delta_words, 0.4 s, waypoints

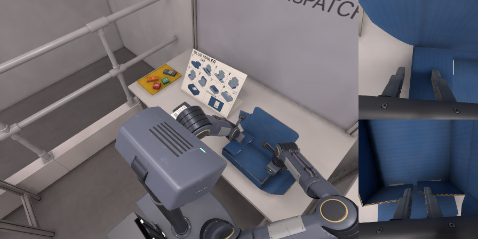R 373 955 366, 4 100 4, 77 -6 63, 21. L 242 928 557, 41 84 34, 63 1 -77, 45. Base. Camera 1831, -7 80 59, 100 9 0

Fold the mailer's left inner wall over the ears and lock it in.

R down 8 near 2 tipaway 0 open 2 L right 10 down 35 away 4 tipaway 0 close 5
